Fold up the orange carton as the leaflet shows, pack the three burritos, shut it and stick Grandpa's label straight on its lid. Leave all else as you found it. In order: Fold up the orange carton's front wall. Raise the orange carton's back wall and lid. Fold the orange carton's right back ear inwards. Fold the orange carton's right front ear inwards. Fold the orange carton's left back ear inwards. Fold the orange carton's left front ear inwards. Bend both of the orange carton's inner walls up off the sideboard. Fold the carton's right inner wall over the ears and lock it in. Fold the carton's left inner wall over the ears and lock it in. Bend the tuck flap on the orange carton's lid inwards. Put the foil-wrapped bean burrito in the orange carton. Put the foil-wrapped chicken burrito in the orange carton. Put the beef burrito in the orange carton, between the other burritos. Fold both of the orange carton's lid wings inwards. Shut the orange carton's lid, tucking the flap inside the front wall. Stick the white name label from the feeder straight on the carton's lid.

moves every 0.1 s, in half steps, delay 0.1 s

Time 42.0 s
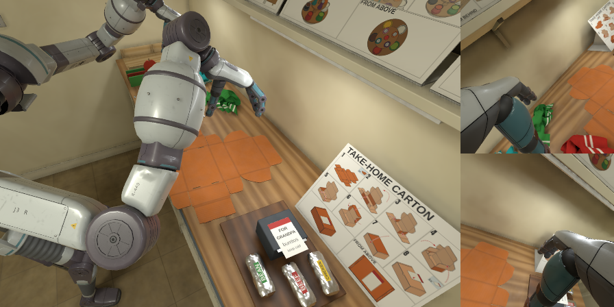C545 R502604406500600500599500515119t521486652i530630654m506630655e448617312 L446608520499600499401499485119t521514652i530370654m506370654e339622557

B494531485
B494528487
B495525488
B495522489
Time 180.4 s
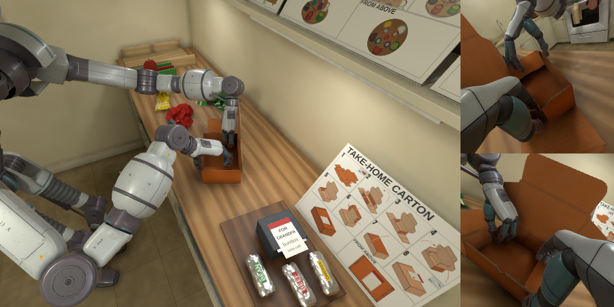C545 R483678420500599517597496524084t522506653i530610655m506610655e405663306 L496693465493600499493501600000t522450651i530433653m506431652e398653528

R510516486470496528500t500502501e546460534
R510516480470500522500t499502501e540466534
R508512484480500514500
hold
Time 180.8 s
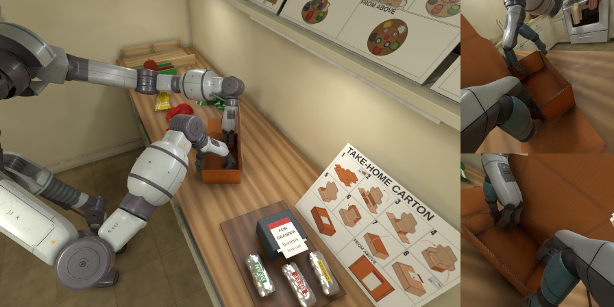C545 R483681417483599497595517527084t523506654i530610655m507612655e414655312 L496693465493600499493501600000t522449651i530433653m506431652e398653528

R504508492496502502500t499503500i500498500m499498500
Rt499510500i500494500m499496499
Rt500518499i500489500m498493499
Rt500520499i500489500m498492499
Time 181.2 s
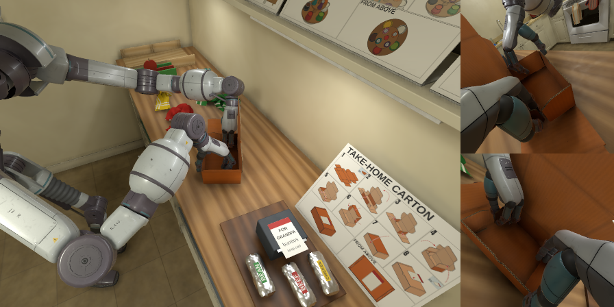C545 R483681417483598495595518527081t523508654i530606655m508613654e416654314 L496693465493600499493501600000t522449651i530433653m506431652e398653527

R504508490500498500500t499511500i500497500m498494500
R502508486502492496500t500496500i500510500m498500500
R500508484502490494500t500486500i500517500m498504501
R500508484502488494500t499484499i500515499m498505500
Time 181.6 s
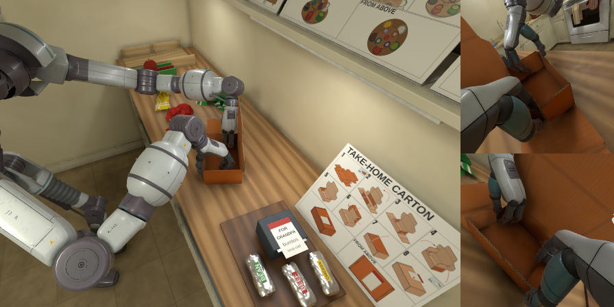C545 R482681415485599495593516532075t522513654i530605655m508612654e414654311 L496693465494600498493501600000t522449651i530432653m506431652e398653528

R502508482498480494500m497505500
R506508480496474496500t500496500i500503500m497505500
R510508480494470496500m496504500
R510508480494468496500t500504500i500496500m497498500
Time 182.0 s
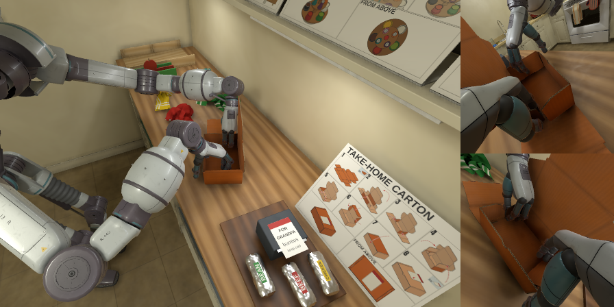C545 R482682412491599492587512547098t521499653i530617654m508617654e412654306 L496693465494600498493501600000t522449651i530432653m506431652e398653528

R510506480494466496500i500495500m498495500
R512506480494466494500i500495500
R516506482492468492500t500505500i500494500
R518508484492468488500t500505500m499499500
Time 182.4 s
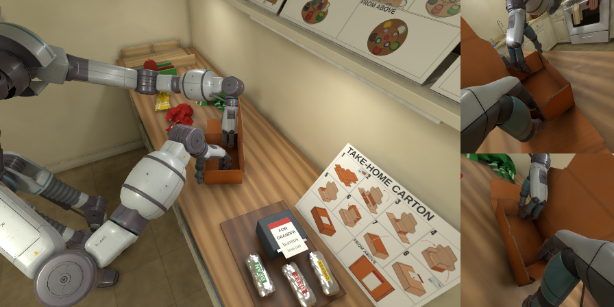C545 R484682409498599486573511568091t522503653i530612655m507617654e411651302 L496693465494600498493501600000t522449651i530432653m506431652e398653528

R520508486492468486500t500505500i500495500
R520508486492470486500t500505500i500494500e498484482
R520506486492470486500t500505500i500494500
R520506486492468486500t500505500i500495500
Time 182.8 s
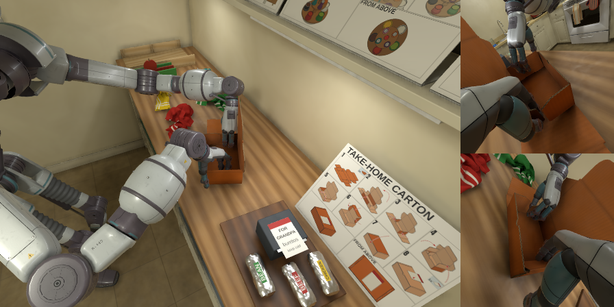C545 R487683406512598481556509583082t522509653i530604654m507618654e411648299 L496693465494600498493501600000t522449651i530432653m506432652e398653528

R520506488494468484500t500504500i500500501
R524508488496468482500t500504500i499500500
R526510488498470480500t500504500i499500500
R526510492500472478500i499501499
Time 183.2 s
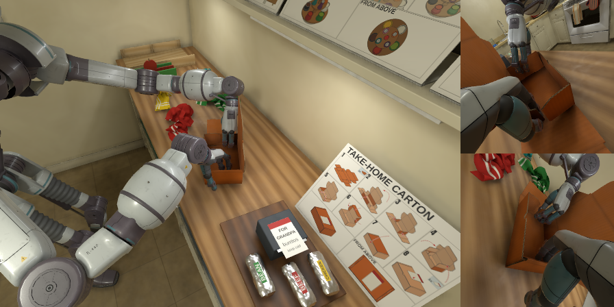C545 R491683405528594483535507593077t522514653i530606655m506617654e409646295 L496693465494600498493501600000t522449651i530432653m506431652e398653528

R528510492500472476500t500503500i499500500
R528510490500472476500t500503500
R528510490500472476500
R528510492502472476500t500502500i500498500
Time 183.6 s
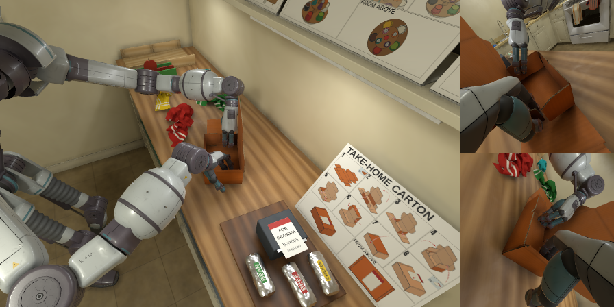C545 R496683404546588491516502599075t522517653i530610654m506617654e406646291 L496693465494600498493501600000t522449651i530432653m506431652e398653528

R530512490502472476500t500502500i500499500
R530512490502474478500
R520508494500482484500t499502500
R512506496i500497501
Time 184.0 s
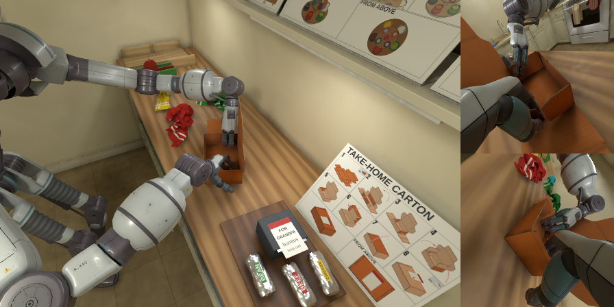C545 R502684403560580502497499600075t522519653i530613654m506617654e404646288 L496693465494600498493501600000t522449651i530432653m506431652e398653528

hold
Rt500501500i499497501
Rt500501500i499498500
Ri500499500
R506506498500502498500t500501500i500499500
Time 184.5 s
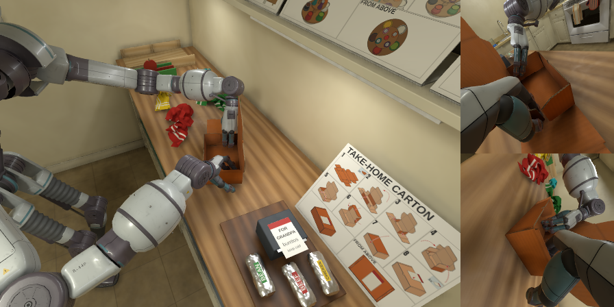C545 R502684403562579503495500600074t521521653i530614654m506617654e403646287 L496693465493600498493501600000t522449651i530432653m506431652e398653528

R506506500
R504506500500500496500
R504506500498500496500t500499500i500496501m500498501
R504506500498500496500t501508499i500490501m500495500
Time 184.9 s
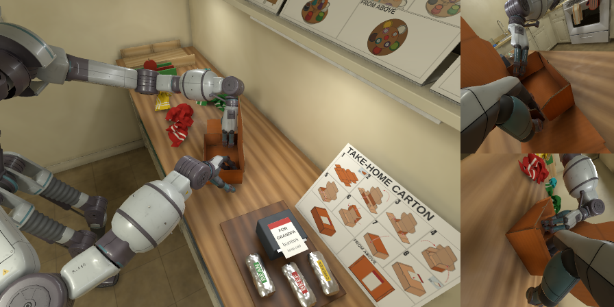C545 R502684403564577503495499600074t521521653i530615654m506616654e403647287 L496693465493600498493501600000t522449651i530432653m506431652e398653528

R504506502500500496500t501518497i500483501m500492500
Rt502525495i500479500m500491499
R506504498500500496500
R506504498t501515496i500478498m500491499
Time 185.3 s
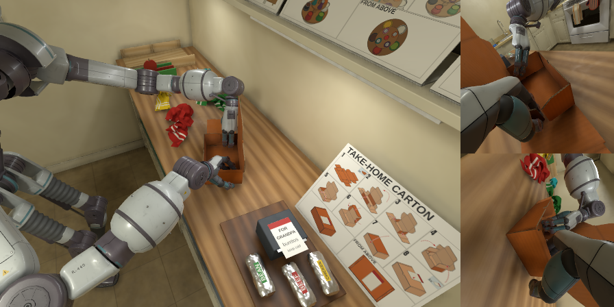C545 R502684404565576504495499600047t523540650i530608655m506608654e402647287 L496693465493600498493501600000t522449651i530432653m506431652e398653528

R504504496498502496500t501510498i499477498m500491500 L500528502
R504504496498502496500t500508498i499477497m500491499
R506504496500500496500t500506498i499477497m500493499
R506504496500500496500t500506498i500477497m500493499
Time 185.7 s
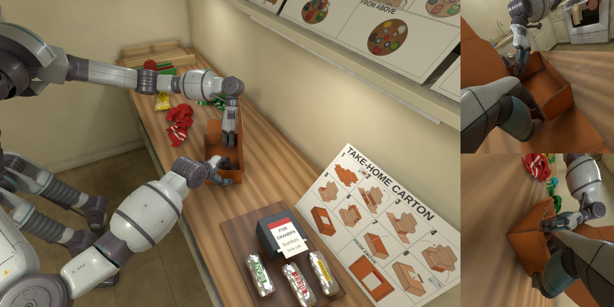C545 R502685405567574503496500600026t524553647i530601654m506598653e402648287 L496693465493600498493501600000t522449651i530432653m506431652e398653527

R506504496t500505499i500479497m500494500
R506502496498500496500t500504500i500479497m500495500
R506504496498500494500t500504500i499480497m500495500
R504504496500502490500t500504499i499479496m500495499
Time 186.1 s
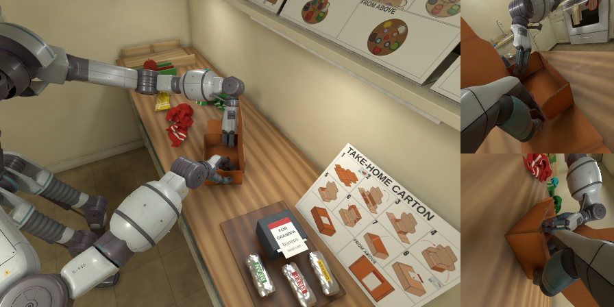C545 R502685406569572504495500600015t524558646i530595654m506592653e401649287 L496693465493600498493501600000t522449651i530432653m506431653e399653527

R506504496500502488500t500506498m500495499
R506504496500500488500t501507497i500480496
R506504496500500488500
R506504496500500488500t501508497
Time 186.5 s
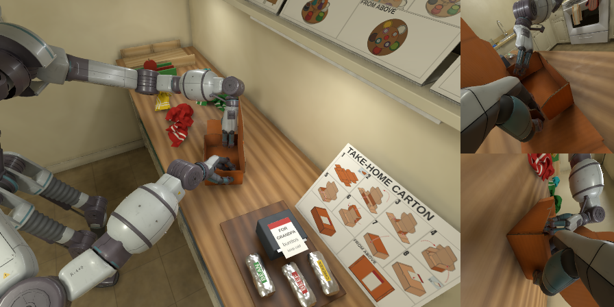C545 R502685406575566504495499600013t523557647i530593654m506589653e399651287 L496693465493600498493501600000t522449651i530432653m506431653e399653527

R506504498500500488500
R506504498498500488500t501509497
R506504498498502488500t501510496i499481496m500497500
R506504498500502488500
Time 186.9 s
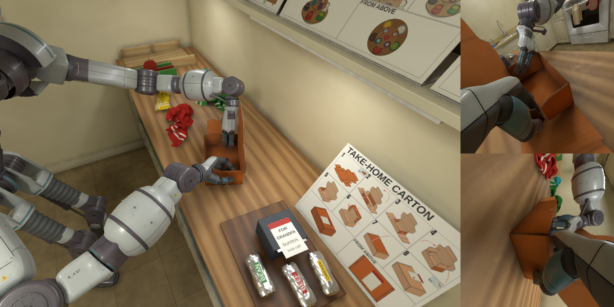C545 R502685406580560504495500600013t523557647i531592654m506589653e397654286 L496693465493600498493501600000t522449651i530432653m506431653e398653527

R506504496500500492500t502511495i499480496
hold
Rt502512495m500497499
hold
hold
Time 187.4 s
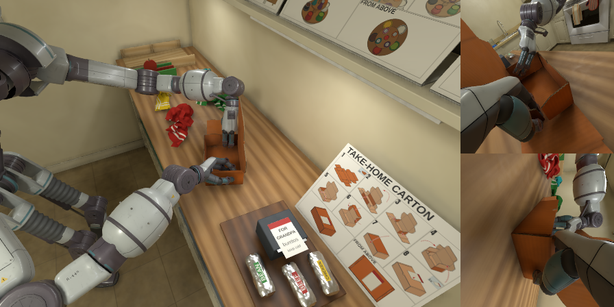C545 R502685406582556504495500600012t523557648i530592654m506588653e395656286 L496693465493600498493501600000t522449651i530432653m506431653e398653527

R508506498
R508512498
R506516498
R506522498
R506526498
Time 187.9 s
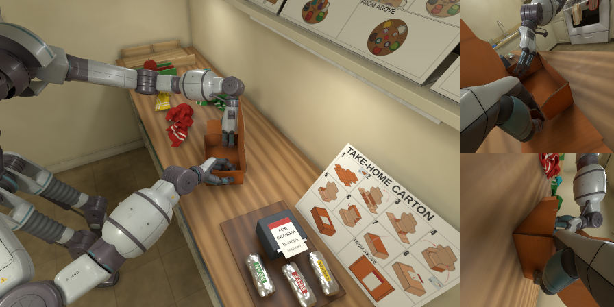C545 R502685406583556505495499600011t522558648i530590654m506588653e395656286 L496693465493600498493501600000t522449651i530432653m506431653e399653527

R506530498t505513495m500497500
R506532498
R506534498t503510496i500483496m500496499
R506540498
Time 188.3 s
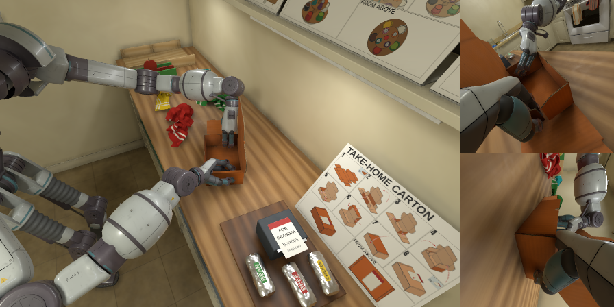C545 R503686406583556504496499600007t521558648i529585653m506586653e394657286 L496693465493600498493501600000t522449651i530432653m506431653e399653527

R506544498t504511496m500495499
R506546498i500486497
R506546498
R508546496t505514495m500497500
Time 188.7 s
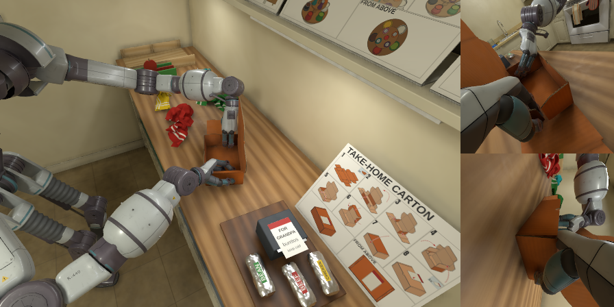C545 R502688406581559504496498600005t519557649i529581653m506583652e395657287 L496693465494600498493501600000t521449651i530432653m506431653e399653527

R508544496i500487496m500496499
Rt506515494i500486496
Rt506516494m500496499
hold
R508544496
R510548496
R510552496
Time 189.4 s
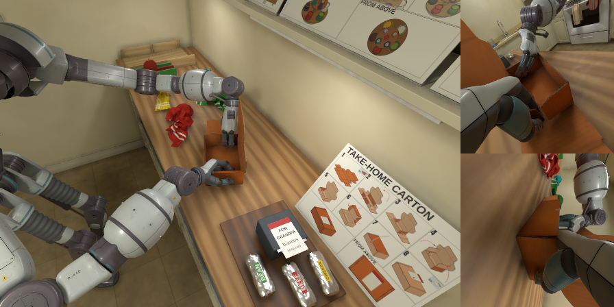C545 R502688406580560504496498600004t518557649i529580653m506582653e396657287 L496693465494600498493501600000t521449651i530432653m506431653e399653527

R508554496496498488500
hold
R510554496
hold
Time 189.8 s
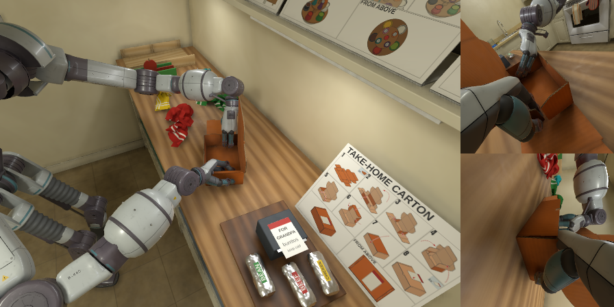C545 R502689406579561504496498600004t517556649i529580653m506582653e396656287 L496693465494600498493501600000t521449651i530432653m506431653e399653527

hold
hold
R510554494
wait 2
R510542496496496492500t507515494i501487496
R508532496496494498500t506511497i501490498m500498500
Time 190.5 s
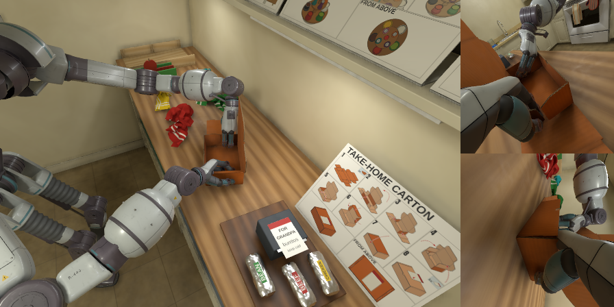C545 R502689406578562504496498600004t517556650i529580653m506582653e396656287 L496693465494600498493501600000t521449651i530432653m506431653e399653527

R508518496496492502500t506508498i501492498m500499500
R508510496496492506500t506506498i500494498
R512510496498494506500t505504498i500494498m501500500
R514512498498496504500t504503499i500495499
